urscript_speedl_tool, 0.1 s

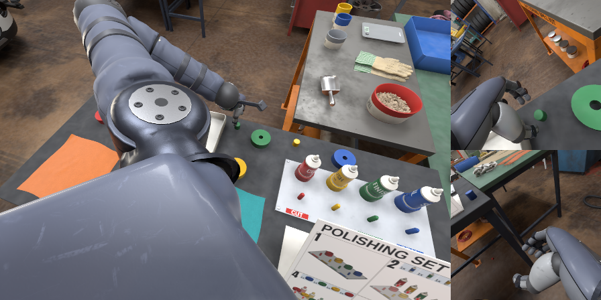R 489 716 -395, -33 61 72, 94 17 29, 46, tips 15 16 124, 21 77 125, 4 77 125, -12 78 122, -27 80 109. L 47 581 513, 0 100 0, -30 0 -95, 45, tips 15 -17 125, 24 -77 125, 7 -77 125, -10 -41 66, -22 -39 59. Base. Head 65 58. Camera 1497, 0 85 53, 100 0 0

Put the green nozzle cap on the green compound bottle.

speedl(in_tool([0.000, 0.000, 0.000, 0.00, 0.00, 0.00]), a=5) # right
rq_move(133) # right
set_thumb([0.000, 0.000, 0.000]) # right
set_index([0.000, 0.000, 0.000]) # right
set_middle([0.000, 0.000, 0.000]) # right
set_ring([0.000, 0.000, 0.000]) # right
set_little([0.000, 0.000, 0.000]) # right
speedl(in_tool([0.000, 0.000, 0.052, 0.00, 0.00, 0.00]), a=5) # left
rq_move(190) # left
set_thumb([0.012, -0.140, -0.030]) # left
set_index([-0.010, 0.079, -0.010]) # left
set_middle([-0.010, 0.069, -0.010]) # left
set_ring([0.001, 0.000, -0.020]) # left
set_little([0.007, -0.011, -0.016]) # left
set_base([0.000, 0.000, 0.00])
set_head([0.00, 0.00])
